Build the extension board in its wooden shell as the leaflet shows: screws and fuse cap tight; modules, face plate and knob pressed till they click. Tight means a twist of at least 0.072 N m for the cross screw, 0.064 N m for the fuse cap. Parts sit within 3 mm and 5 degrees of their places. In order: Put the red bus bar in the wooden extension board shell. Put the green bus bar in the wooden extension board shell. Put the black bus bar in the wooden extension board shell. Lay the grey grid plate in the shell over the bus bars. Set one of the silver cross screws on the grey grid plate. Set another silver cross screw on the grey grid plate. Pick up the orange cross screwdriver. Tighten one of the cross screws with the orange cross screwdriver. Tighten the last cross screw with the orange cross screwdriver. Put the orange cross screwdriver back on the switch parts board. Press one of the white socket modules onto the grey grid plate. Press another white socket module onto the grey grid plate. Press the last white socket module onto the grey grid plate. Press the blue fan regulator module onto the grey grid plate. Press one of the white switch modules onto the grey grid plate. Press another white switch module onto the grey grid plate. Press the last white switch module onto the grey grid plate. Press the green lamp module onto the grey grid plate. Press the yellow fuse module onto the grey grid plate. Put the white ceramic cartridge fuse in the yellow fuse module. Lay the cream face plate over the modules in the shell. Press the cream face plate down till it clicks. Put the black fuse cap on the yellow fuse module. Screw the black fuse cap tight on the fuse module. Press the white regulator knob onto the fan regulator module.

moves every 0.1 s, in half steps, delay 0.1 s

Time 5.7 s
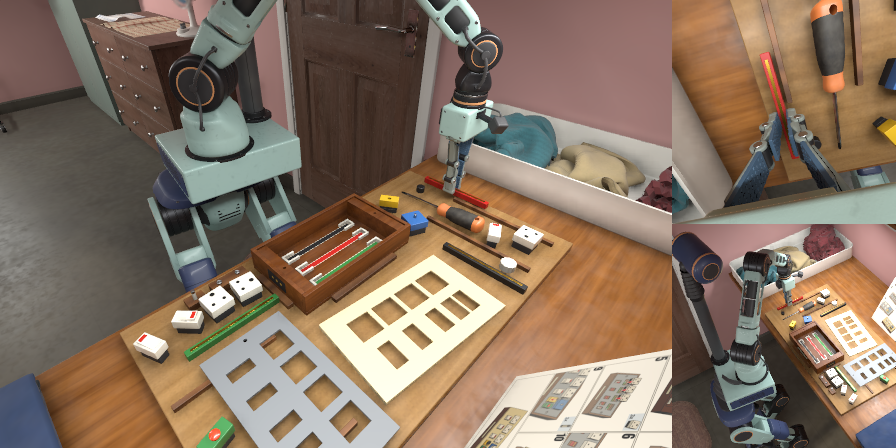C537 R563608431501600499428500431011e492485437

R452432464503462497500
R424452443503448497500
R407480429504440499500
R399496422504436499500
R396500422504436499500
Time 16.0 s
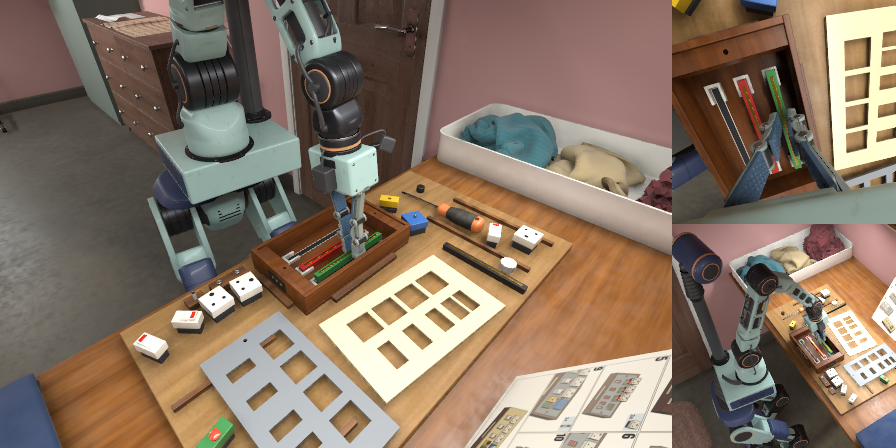C537 R504609377511599492567486427011e454470417

R496502495
R497502497498500501500
R500504500497500503500
R498504501497500503500
R497502503501500502500
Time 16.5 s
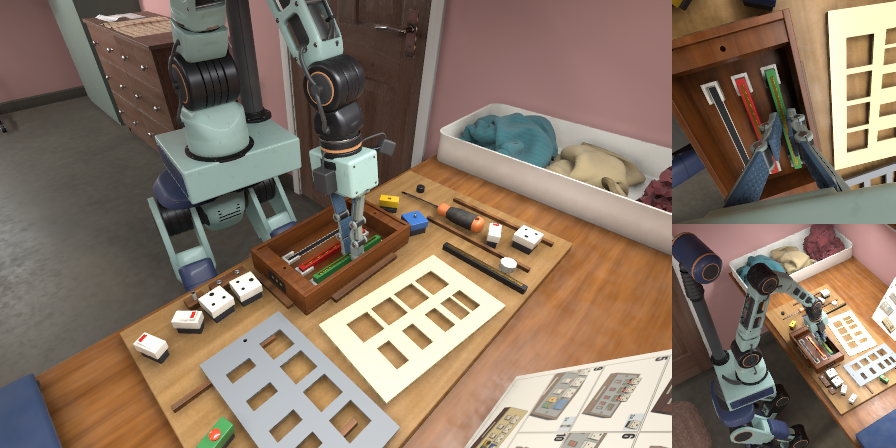C537 R504610377510599490567486427011e455470417

R498504501508500509500
R503506497516500516500
R503508497514500514500
R502506499508500506500
hold
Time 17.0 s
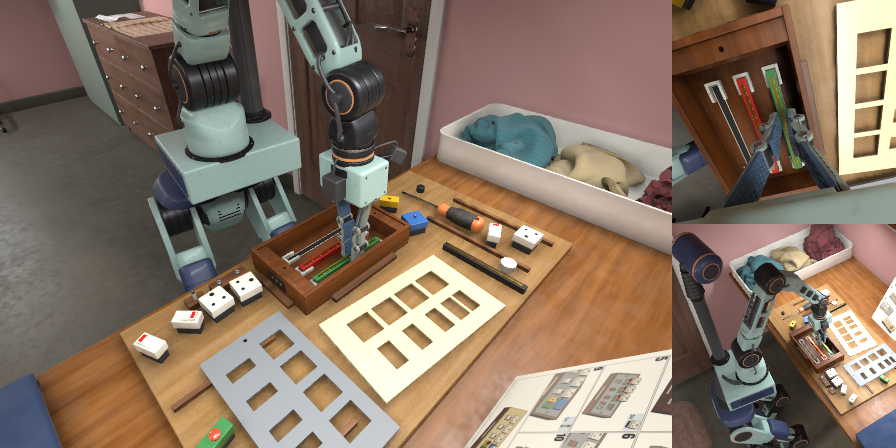C537 R504611376500600500568500426011e459473411

hold
R500502500500500500510
R500502500501500502505
hold
hold
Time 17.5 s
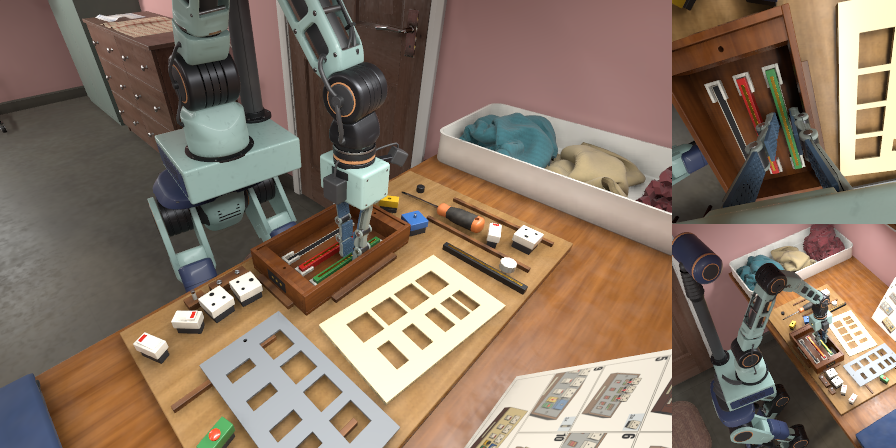C537 R504611376500600500568500426017e459473411

hold
hold
R500478500
R504454499499502498500
R520442499500518500500
R541444497500536500512
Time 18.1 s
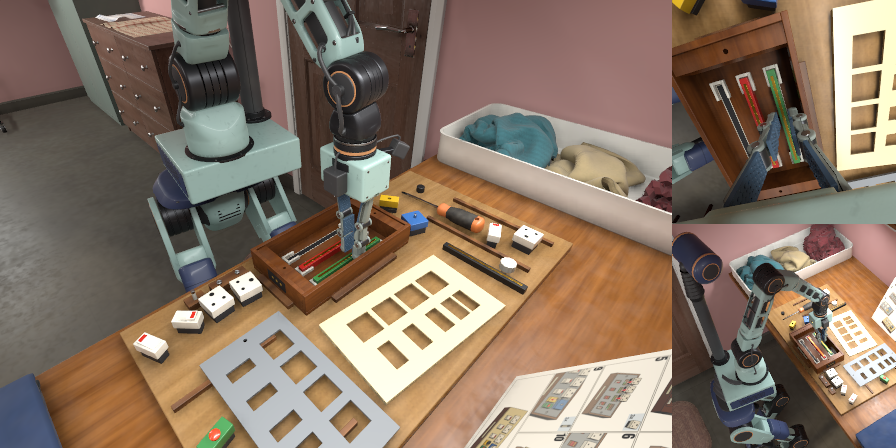C537 R505605376501600500566499425016e456471415

R569462495500554500500
R589484494500568500500
R597498492501572502500
R599500494500572500500e570532491
R599500494500572497500e570534499
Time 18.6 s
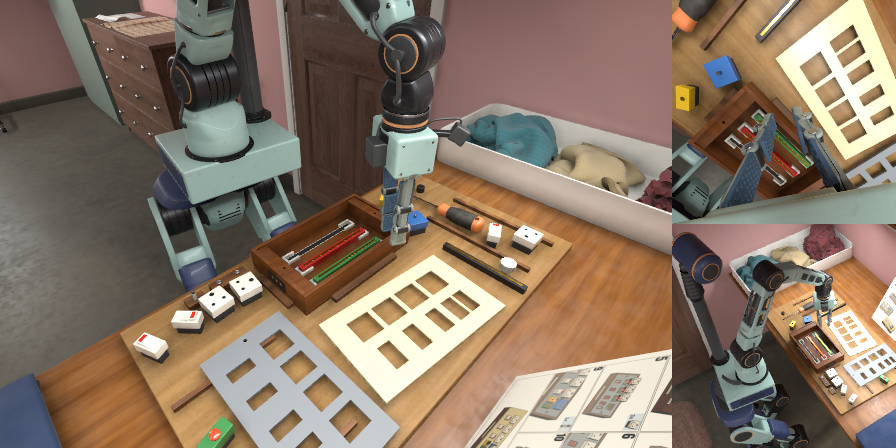C537 R527598375499600500514500401028e470476414

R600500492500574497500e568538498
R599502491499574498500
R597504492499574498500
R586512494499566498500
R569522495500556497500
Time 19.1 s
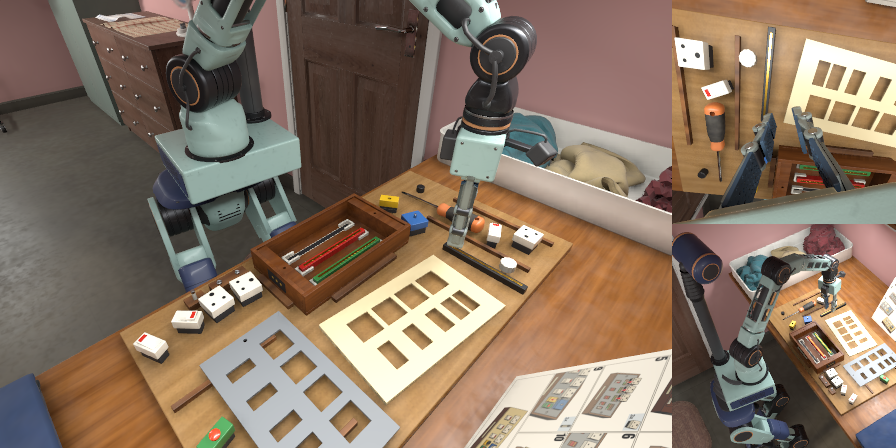C537 R551598373499600500452500412028e485486413

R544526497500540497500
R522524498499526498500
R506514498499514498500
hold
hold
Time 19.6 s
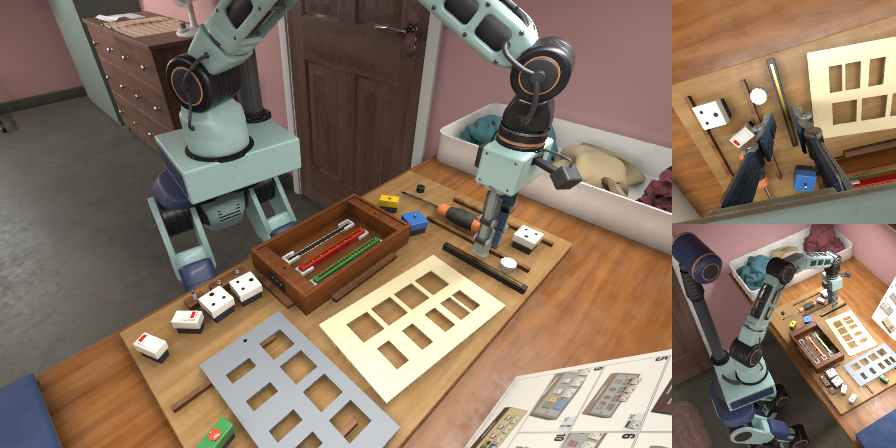C537 R562604372499600500425500433028e495494413

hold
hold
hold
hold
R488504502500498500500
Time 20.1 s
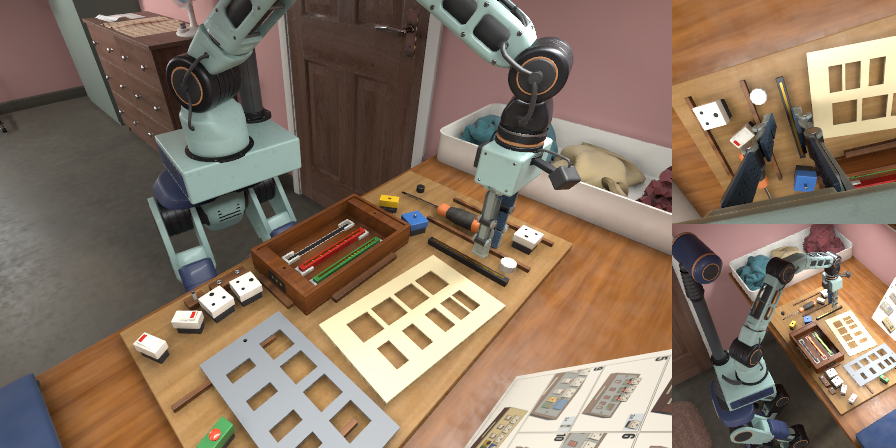C537 R562604372500600500425500433028e494494413

R480512504
R484528503500498500500
R493542501500496500500
R497538500
R500524500
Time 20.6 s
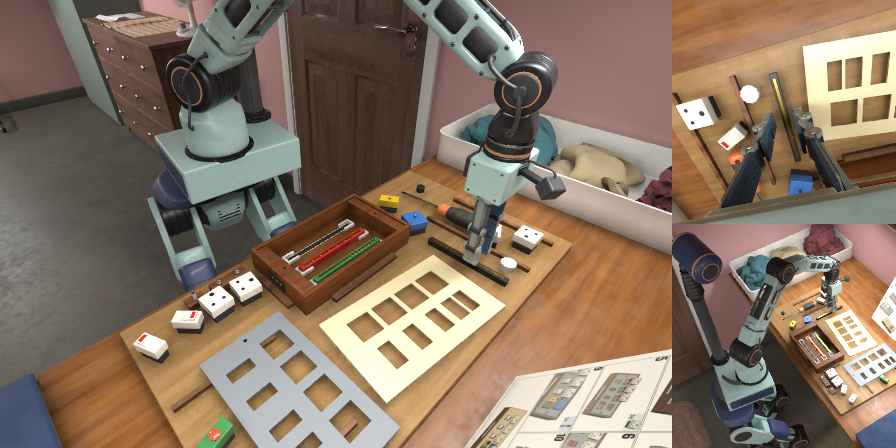C537 R559611372500600500427500432028e495495412

R500512500
hold
hold
R500500500500500500472
hold
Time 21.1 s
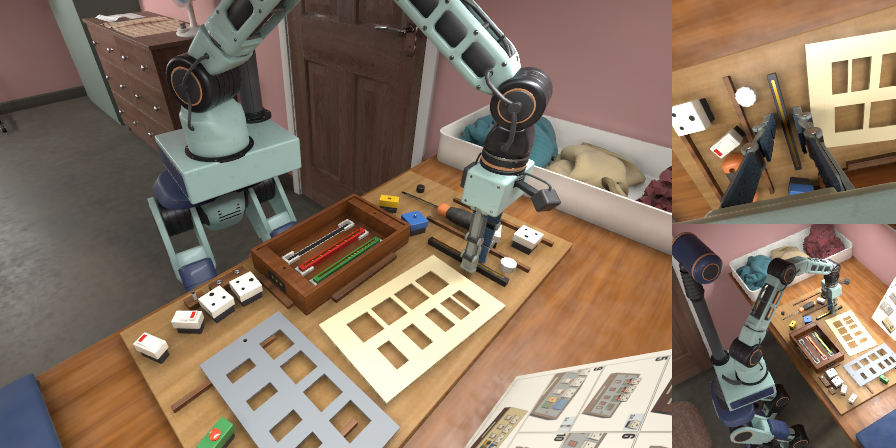C537 R559613372500600500427500432028e495496412

hold
hold
hold
hold
hold
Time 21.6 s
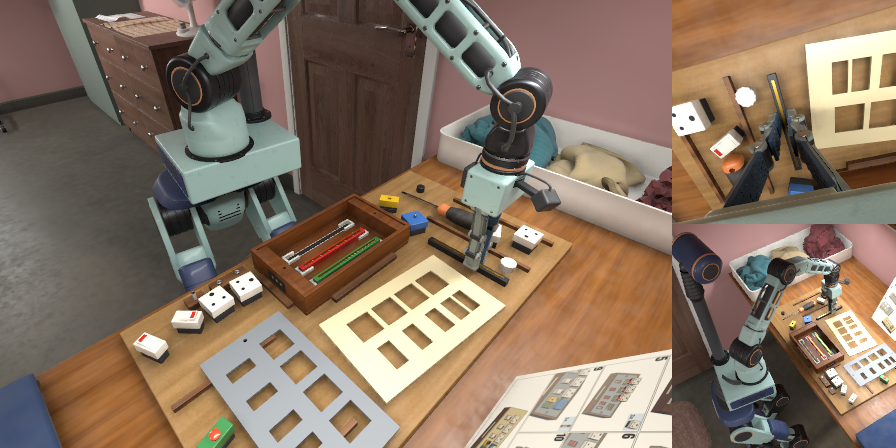C537 R559613372500600500427500431011e495496412

hold
R500474500
R496448501500498500500
R477430506502480499500
R452430514503458497500
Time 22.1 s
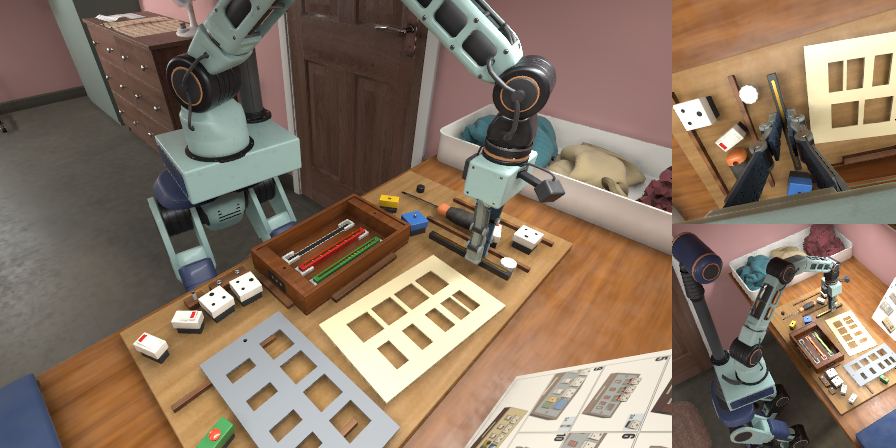C537 R558606373501600500429500430011e491490413

R417450522503440497500
R391478531506428498500
R380494534506422498500
R379500536507422499500
R380502537508422501500
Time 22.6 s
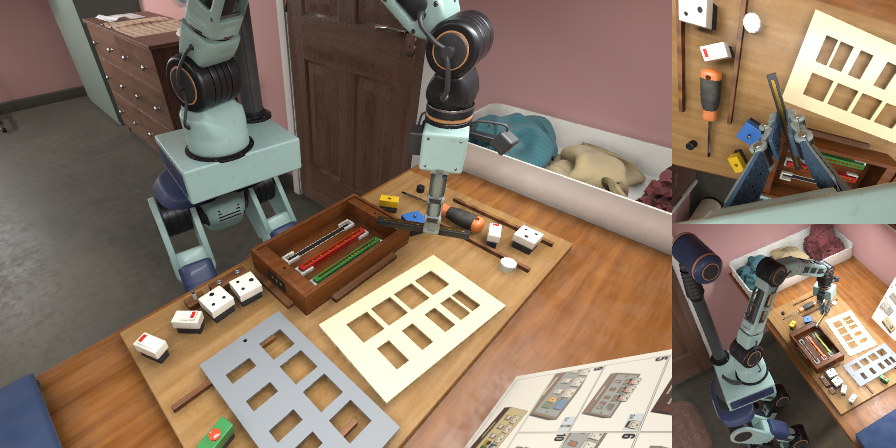C537 R535597379503600504477504403011e471476415

R379502536508422504500
R376502535508422504500
R382508533508424504500
R404522528507436505500
R429538520504450505500
